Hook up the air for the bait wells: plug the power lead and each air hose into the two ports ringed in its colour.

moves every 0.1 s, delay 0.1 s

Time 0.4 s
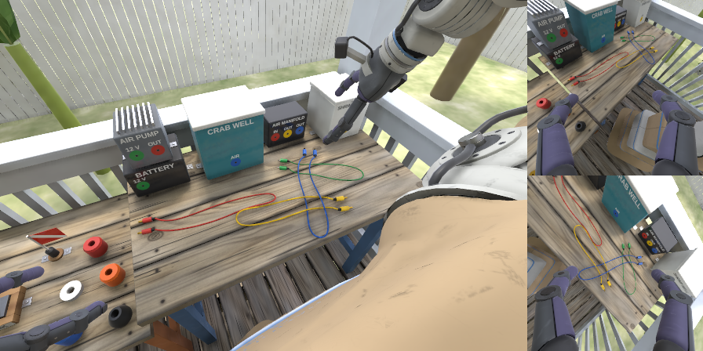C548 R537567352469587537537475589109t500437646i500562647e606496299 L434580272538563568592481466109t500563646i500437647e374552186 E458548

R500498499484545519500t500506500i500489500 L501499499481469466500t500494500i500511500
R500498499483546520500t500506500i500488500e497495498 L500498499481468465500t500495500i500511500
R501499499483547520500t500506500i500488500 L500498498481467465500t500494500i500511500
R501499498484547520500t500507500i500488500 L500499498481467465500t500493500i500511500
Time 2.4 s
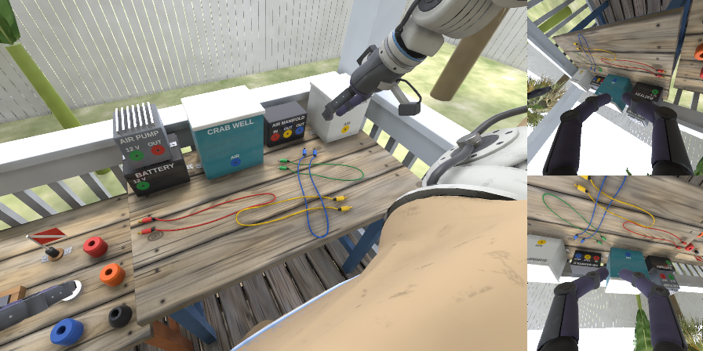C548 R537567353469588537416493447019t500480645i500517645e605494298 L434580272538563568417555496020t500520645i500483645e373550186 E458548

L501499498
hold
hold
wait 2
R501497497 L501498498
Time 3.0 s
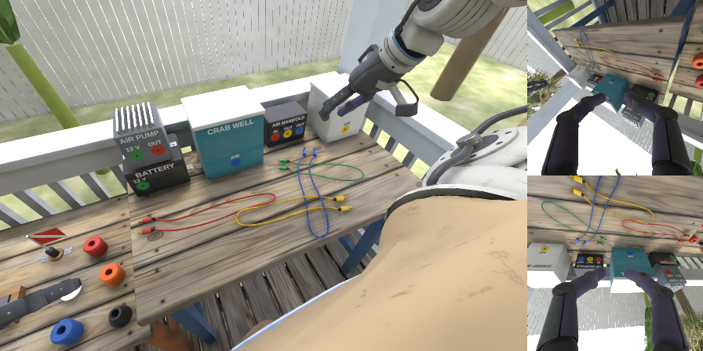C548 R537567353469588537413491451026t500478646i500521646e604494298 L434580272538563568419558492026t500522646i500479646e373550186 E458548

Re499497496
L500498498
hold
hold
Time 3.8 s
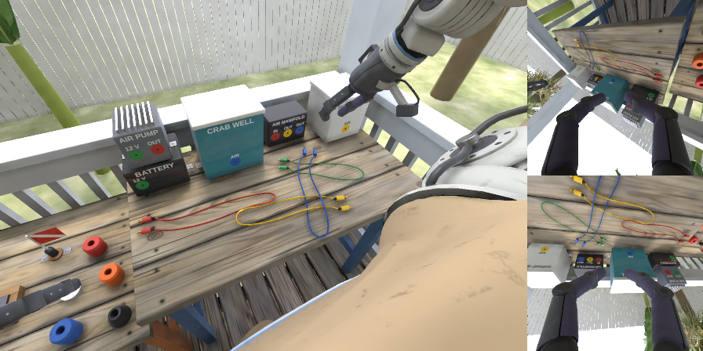C548 R537567352469587538413491451026t500478646i500521646e603491296 L434580272538563568419558492026t500522646i500479646e373550186 E458548

R500525499e492511496 L500525498e502533501
R500524499e490509495 L500524499e502530501
R501520499e489508492 L500521499e500522500
R501518498e488507491 L501519499e497511497
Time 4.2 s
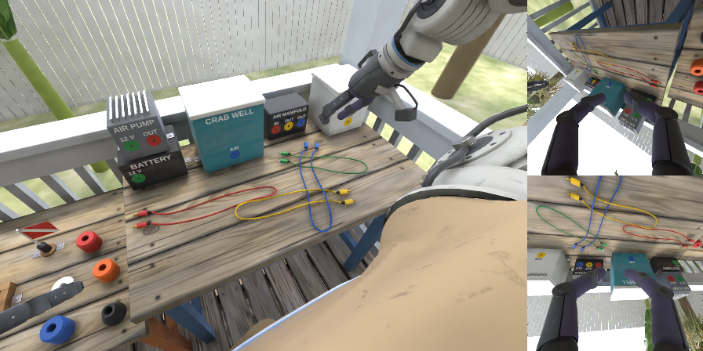C548 R537569352470588538413491451026t500478646i500521646e599486292 L434582271538563568419558492026t500522646i500479646e374554186 E458548

R500517498e490511493 L501518499e495499493
R500513499e495516493 L500513499e495492493
Re499511496 Le497490494
Le499492497
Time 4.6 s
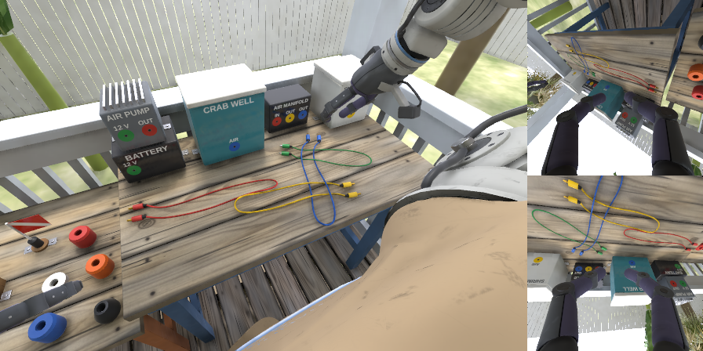C548 R537567352469588537413491451026t500478646i500521646e597482289 L435580271538563568419558492026t500522646i500479646e373545184 E458548

hold
hold
hold
hold
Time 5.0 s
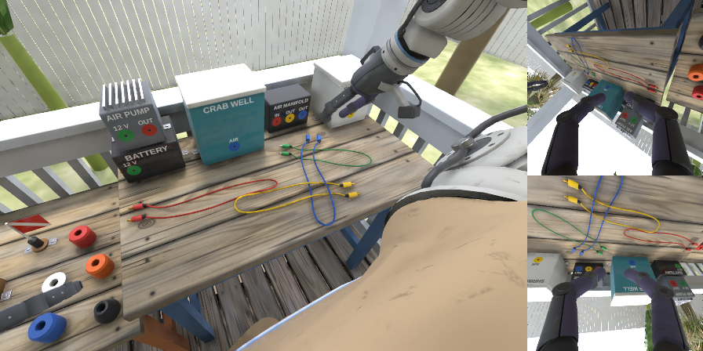C548 R537567352469587538413491451026t500478646i500521646e597483290 L435580271538563568419558492026t500522646i500479646e373544184 E458548

B495497504
B485490512
B474482520
R506499498500500501500 B465476527
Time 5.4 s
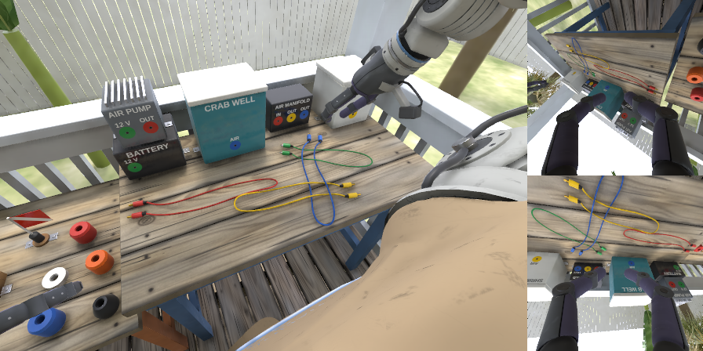C548 R538567351470588538413491451026t500478646i500521646e598483288 L435581271538563568419558492026t500522646i500479646e373544184 E458548

B457471533
L502499500 B454469536
B455470535
B458472533
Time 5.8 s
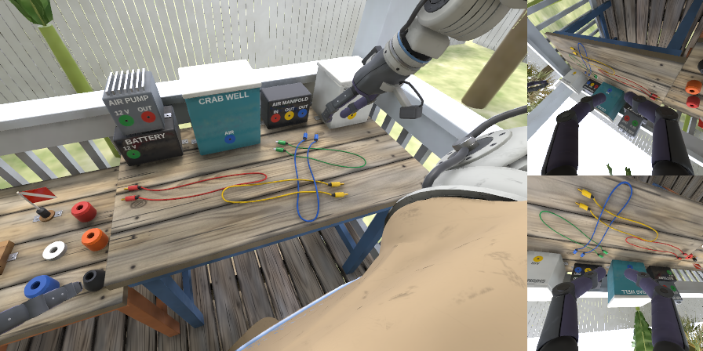C548 R538567352469587538413490451026t500478646i500521646e595484289 L435580271538563568419557492026t500522646i500479646e369544186 E458548

B465476528
B473482521
B484490512
hold
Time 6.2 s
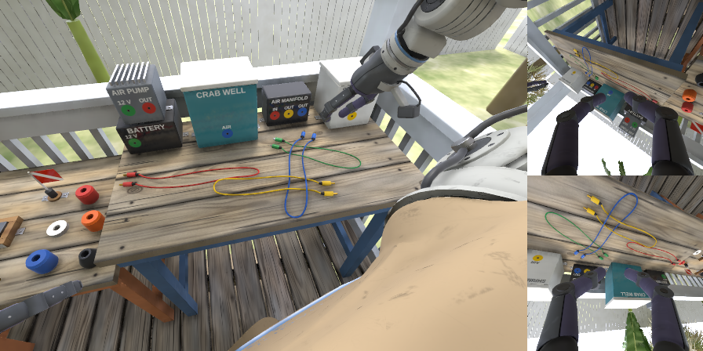C548 R537567352469587537413490451026t500478646i500521646e595483290 L434580271538563568418557492026t500522646i500479646e370544185 E458548

hold
hold
hold
hold
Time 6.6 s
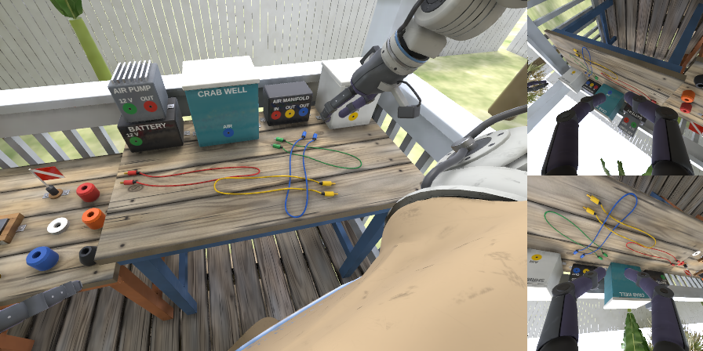C548 R537567352469588537413490451026t500478646i500521646e597483290 L435581271538563568419558492026t500522646i500479646e373544183 E458548

hold
hold
hold
hold
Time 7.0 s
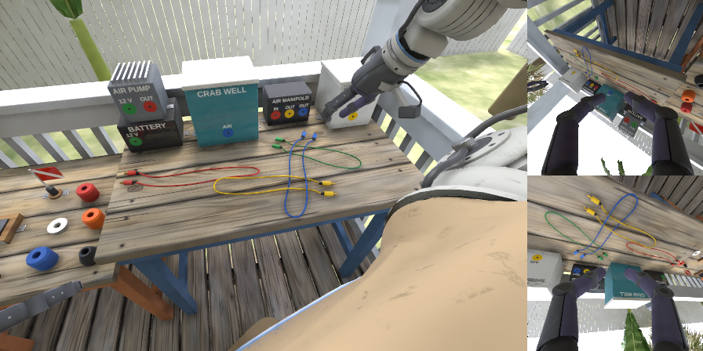C548 R537567352469587537413490451026t500478646i500521646e597483290 L434580271538563568419558492026t500522646i500479646e373544184 E458548

hold
hold
R498499500500500502500
R493499503499501505500
R487499507499502508500
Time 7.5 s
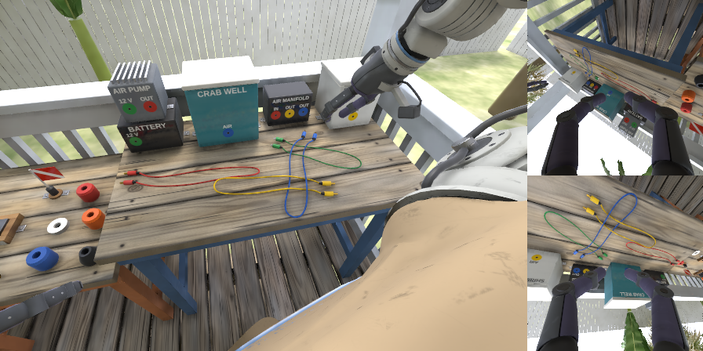C548 R537567352468587537414489451026t500478646i500521646e597484290 L435581271538563568419558492026t500522646i500479646e373544184 E458548

R482499511498502512500
R477499514497503516500
R473498518496505519500e509520526
R470499522494507522500e508525530
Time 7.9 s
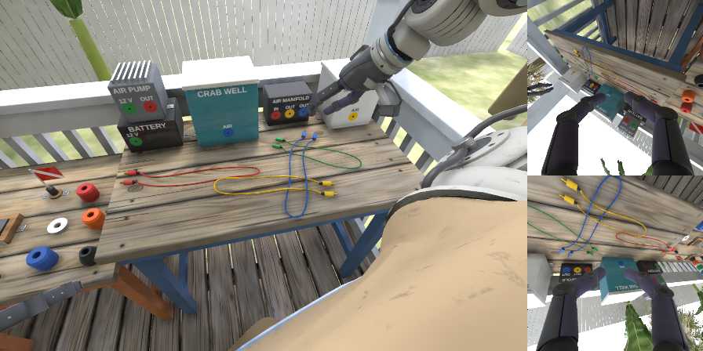C548 R529567357455582536415473454026t500478646i500521646e601489297 L435581271538563568419558492026t500522646i500479646e373544183 E458548

R468500525493508525500e509532533
R468502528492510527500e508539535
R470504531490512528500e505545536
R470509533487514529500
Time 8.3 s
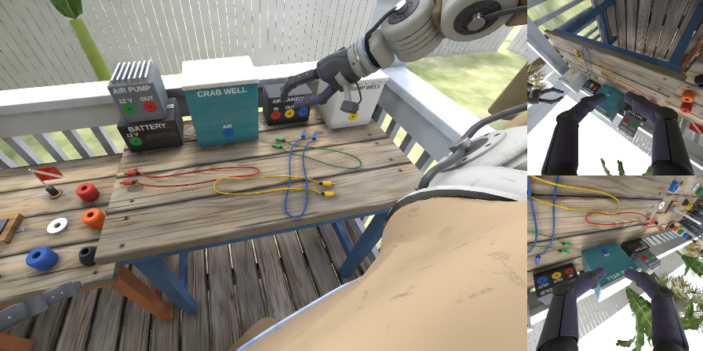C548 R515568368433565535426440469026t500478646i500521647e604502311 L435580271538563568419558492026t500522646i500479646e373544183 E458548

R473515534486515528500
R475522534484517528500
R476527534483519528500
R477529534483521529500
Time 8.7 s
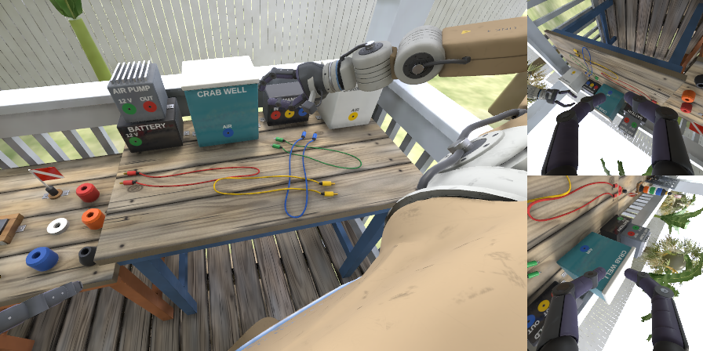C548 R502574383418541540455411499026t500478646i500521647e604526325 L435581271538563568419558492026t500522646i500479646e373544183 E458548

R480527535483524529500
R484522537483527530500
R492516539484530531500
R504512541485533532500
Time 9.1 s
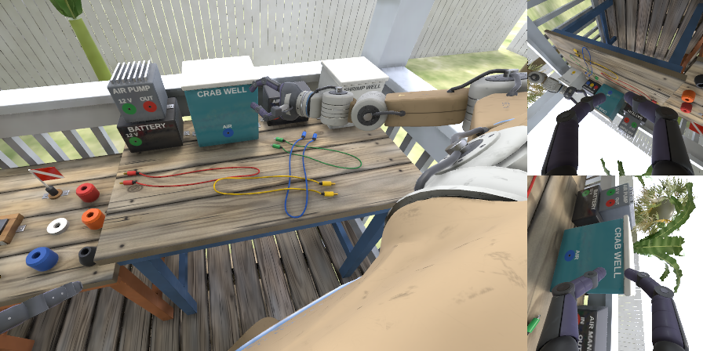C548 R493585400422519560502405532026t500478646i500521647e595554332 L435581271538563568419558492026t500522646i500479646e373544183 E458548

R518512541483537534500
R532515535482539534500
R543522528482540533500
R551532519480541532500
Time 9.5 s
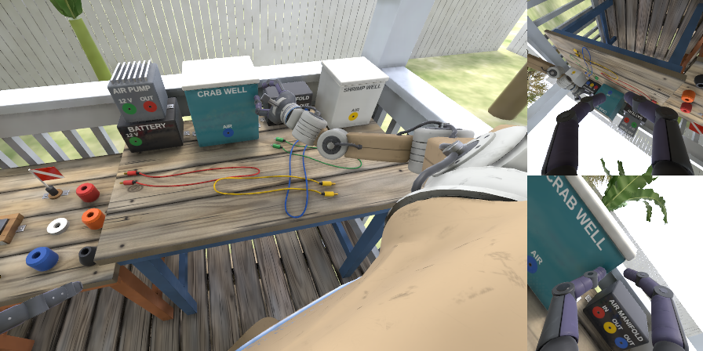C548 R501591418456507589563431536026t500478646i500521646e582577330 L435581271538563568419558492026t500522646i500479646e373544183 E458548

R550541509480539531500
R548546495481536528500
R542547485482533525500
R534543480484528521500
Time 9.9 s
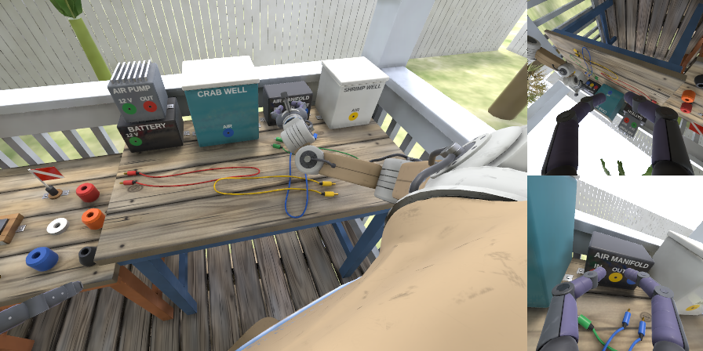C548 R523609422503526597597475504027t500478646i500521647e570591323 L435581271538563568419558492026t500522646i500479646e373544183 E458548

R524536479487522516500
R516527483490516511500
R508515489494510506500
R504505494497505503500
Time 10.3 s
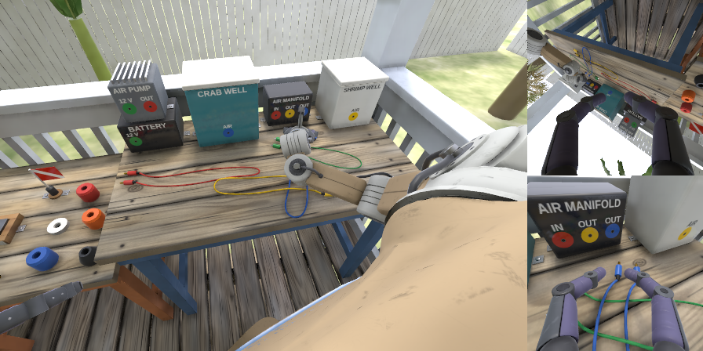C548 R534626414523547585597498475027t500478646i500521647e562598318 L435581271538563568419558492026t500522646i500479646e373544183 E458548

hold
hold
hold
hold
R503504507
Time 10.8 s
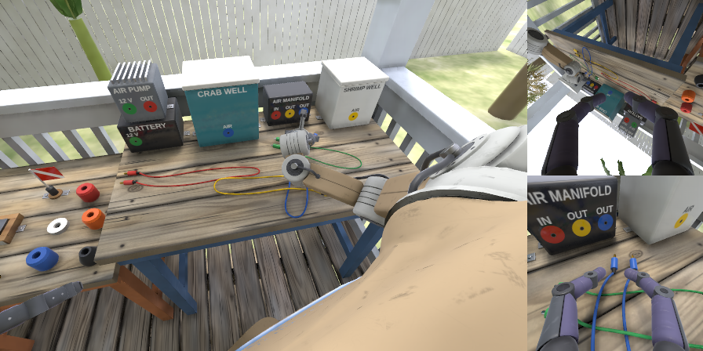C548 R535628413526550582596500470027t500478646i500521647e561598318 L435581271538563568419558492026t500522646i500479646e373544183 E458548

R505510515500501500500
R505514517
R505515517501501500500
R504513511
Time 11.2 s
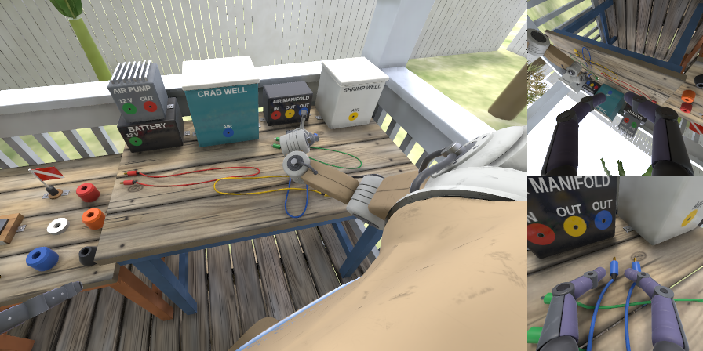C548 R537634419527550582595500469027t500478646i500521647e558598318 L435581271538563568419558492026t500522646i500479646e373544183 E458548

R502508504
R501504500
hold
hold
